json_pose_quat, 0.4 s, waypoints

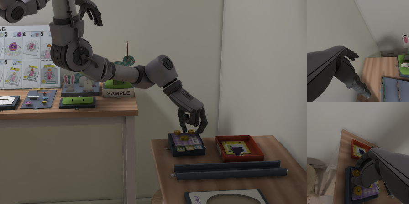R 422 -357 48, -1 0 -100, 41 -91 0, 28, tips 15 25 125, 22 69 125, 5 68 125, -11 40 66, -27 38 59. L 593 424 282, 0 0 -100, -100 0 0, 96, tips 15 12 123, 26 -105 124, 5 -106 125, -16 -106 122, -40 -102 103. Base. Camera -656 -1325 609, 65 69 -31, 73 -68 0
{"right": {"position": [0.422, -0.357, 0.048], "rotation": [0.000, 0.978, 0.208, -0.006], "gripper": 0.028, "thumb": [0.015, 0.025, 0.125], "index": [0.022, 0.069, 0.125], "middle": [0.005, 0.068, 0.125], "ring": [-0.011, 0.040, 0.066], "little": [-0.027, 0.038, 0.059]}, "left": {"position": [0.593, 0.424, 0.282], "rotation": [0.000, 0.707, -0.707, 0.000], "gripper": 0.096, "thumb": [0.015, 0.012, 0.123], "index": [0.026, -0.105, 0.124], "middle": [0.005, -0.106, 0.125], "ring": [-0.016, -0.106, 0.122], "little": [-0.040, -0.102, 0.103]}, "base": [0.000, 0.000, 0.000]}

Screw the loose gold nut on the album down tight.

{"right": {"position": [0.422, -0.356, 0.048], "rotation": [0.000, 0.979, 0.206, -0.004], "gripper": 0.017, "thumb": [0.015, 0.031, 0.125], "index": [0.021, 0.062, 0.125], "middle": [0.005, 0.061, 0.125]}}
